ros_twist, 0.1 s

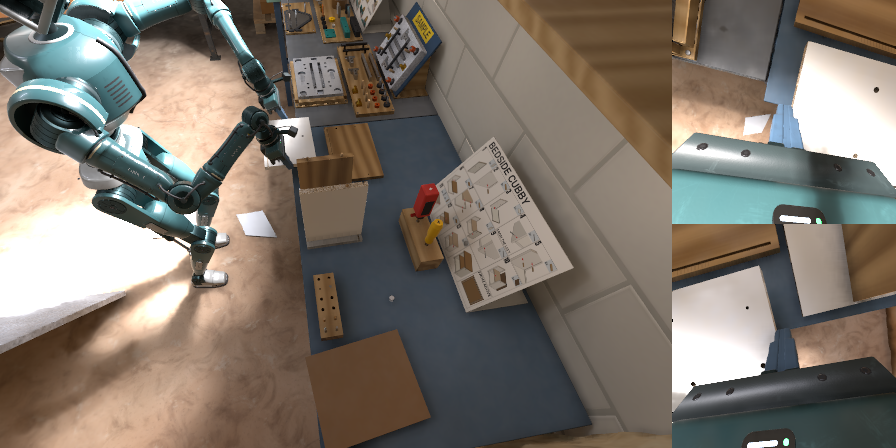R 564 -157 918, 36 -5 -93, -1 -100 5, 0. L 561 100 910, 36 0 -93, 3 -100 1, 0. Base. Camera 605 -909 1712, 9 53 -85, 99 -15 1

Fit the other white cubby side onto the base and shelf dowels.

right_twist: {linear: {x: 0.098, y: 0.041, z: -0.134}, angular: {x: 0.03, y: -0.02, z: 0.02}}
right_gripper: {position: 0.000}
left_twist: {linear: {x: 0.099, y: 0.033, z: -0.139}, angular: {x: 0.00, y: 0.00, z: 0.00}}
left_gripper: {position: 0.000}
cmd_vel: {linear: {x: 0.000, y: 0.000}, angular: {z: 0.00}}
